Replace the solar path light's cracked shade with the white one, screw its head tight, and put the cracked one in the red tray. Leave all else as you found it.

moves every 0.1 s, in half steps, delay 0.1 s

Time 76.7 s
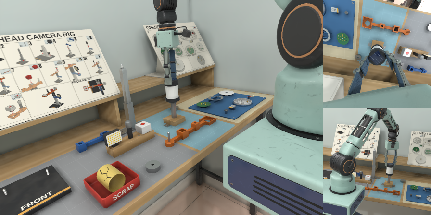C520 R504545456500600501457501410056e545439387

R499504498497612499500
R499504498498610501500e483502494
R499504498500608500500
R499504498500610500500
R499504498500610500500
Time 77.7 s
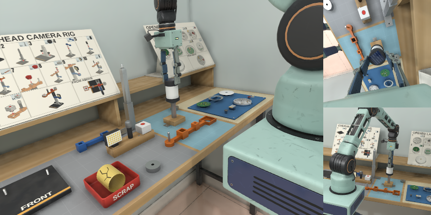C520 R504545456500600500451500587056e530438381

R499504498499610498500
R499504498499612498500
R499504498500612500500
R499504498500612500500e478506494
R499504498499606498500
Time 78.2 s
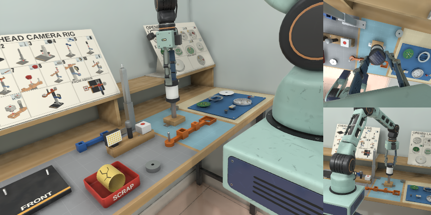C520 R504545456500600501552500586056e523440378

R499504498499598498500
R499504498500582500500
R499504498500550500500
hold
R499502498497506499500
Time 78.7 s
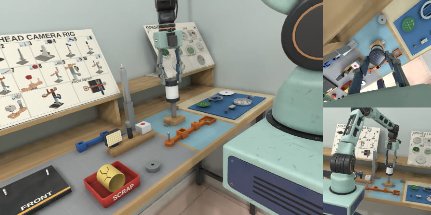C520 R504546456500600501594500534056e519441376

hold
hold
R499502498500500500521
hold
hold
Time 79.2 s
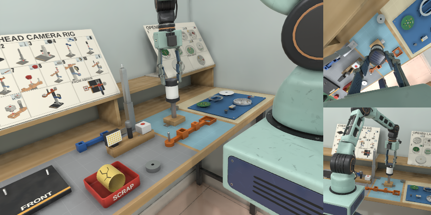C520 R504546456500600500594500533060e519441377

hold
hold
hold
R500498500
R500484500
R500462500
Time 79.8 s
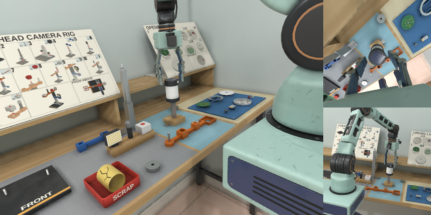C520 R504545456500600500594500533077e519441376

R501436495
R505420485
R512418470
R520428456
R519450457
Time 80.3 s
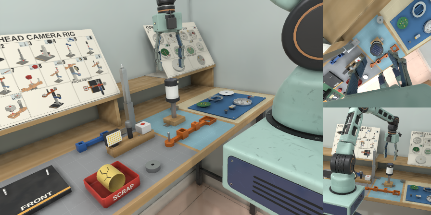C520 R506527451500600500594500533077e525432367

R513470471
R506488487
hold
hold
R500500500
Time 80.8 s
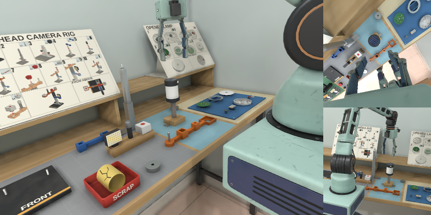C520 R508521445500600500594500533077e528429363

hold
hold
hold
hold
hold
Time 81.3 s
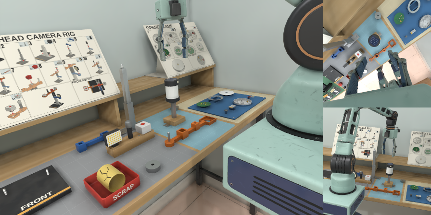C520 R508521445500600500594500533077e527429363

hold
hold
hold
hold
hold
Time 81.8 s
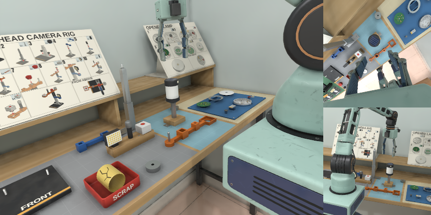C520 R508521445500600500594500533077e527429363

done
